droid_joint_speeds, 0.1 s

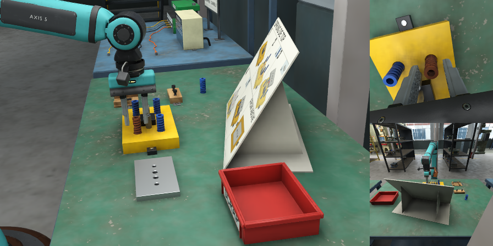R joints 33 -7 110 0 77 -100, 497 -288 67, 0 0 -100, -92 40 0, 36. Camera 99 -1221 465, 46 80 -38, 85 -52 -6

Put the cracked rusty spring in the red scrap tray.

[0.00, 0.00, 0.00, 0.00, 0.00, 0.00, 0.67]
